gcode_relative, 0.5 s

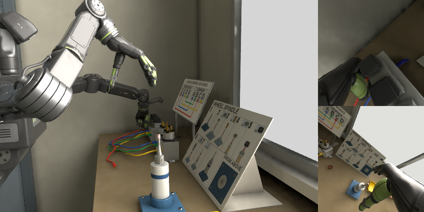R 428 -263 369, 0 0 -100, 100 0 0, 96, tips 15 -12 123, 21 106 124, 4 106 125, -13 107 122, -28 104 102. L 570 477 36, -3 -26 -96, -3 -96 26, 1, tips 15 -35 106, 18 -57 108, 6 -45 63, -10 -43 56, -22 -42 51. Base. Camera 351 -1050 418, 19 97 -15, 98 -20 -3

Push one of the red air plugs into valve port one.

T1 G91 G1 X0.4 Y0.2 Z-0.1
T2 G91 G1 X-6.0 Y0.1 Z-0.4 A0.0 B0.0 C0.0 S0.0
T2 M100 (thumb) -1.2 0.2 -0.5
M100 (base) 0.0 0.0 -0.1
